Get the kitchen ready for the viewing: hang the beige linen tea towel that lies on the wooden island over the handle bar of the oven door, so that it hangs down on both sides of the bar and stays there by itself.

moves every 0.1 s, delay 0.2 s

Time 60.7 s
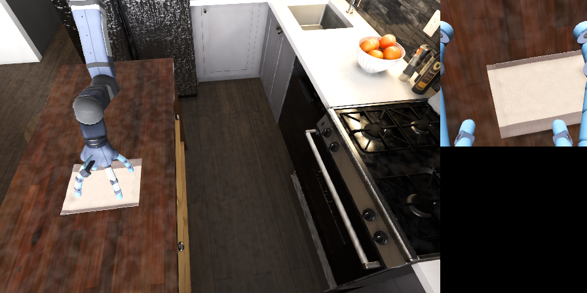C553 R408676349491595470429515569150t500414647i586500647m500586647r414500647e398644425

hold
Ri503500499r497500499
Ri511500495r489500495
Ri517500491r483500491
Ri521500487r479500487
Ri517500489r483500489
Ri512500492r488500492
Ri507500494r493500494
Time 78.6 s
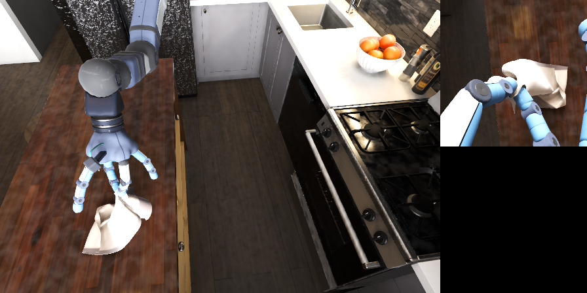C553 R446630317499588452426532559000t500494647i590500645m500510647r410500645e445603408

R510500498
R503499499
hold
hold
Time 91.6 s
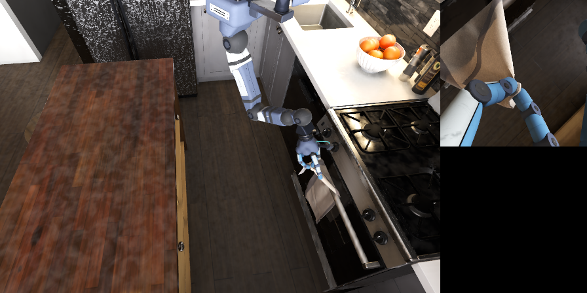C553 R600741402531589465406524477000t500494647i590500645m499510647r410500645e542717468

R484551498501503501500
R487551498501502501500
R492550499500502500500
R496550499
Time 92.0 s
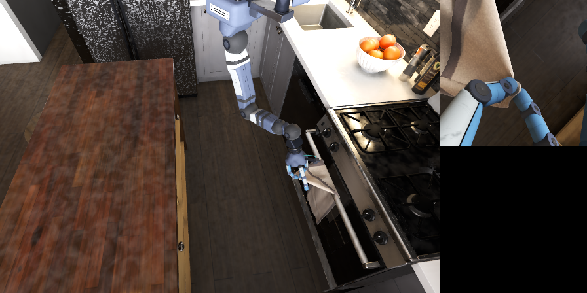C553 R594764401528590466404522482000t500494647i590500645m499510647r410500645e535721474

R500549501
R502547501499500499500
R504541501
R506535501499500498500
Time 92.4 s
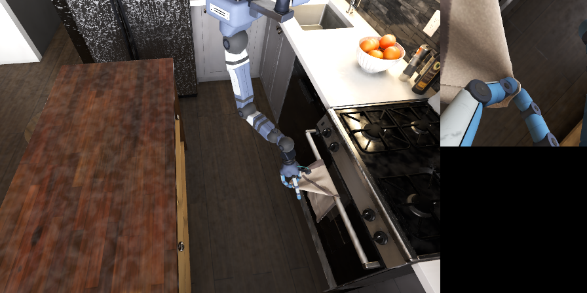C553 R593785401528589465404523483000t500494647i590500645m499510647r410500645e534721475

R507532500
R507531501499500498500
R508531501
R508530501499499499500
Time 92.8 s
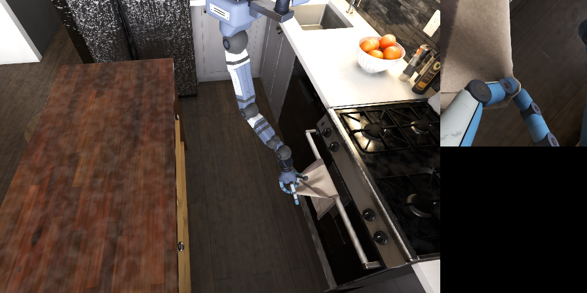C553 R596800401530588464405525482000t500494647i590500645m499510647r410500645e537719472

R507524500499499499500
R505517500
R502509501500500499500
hold
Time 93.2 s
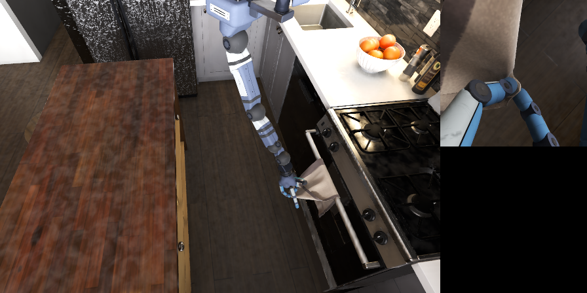C553 R598811402531588463405526481000t500494647i590500645m499510647r410500645e545713464

hold
hold
hold
hold
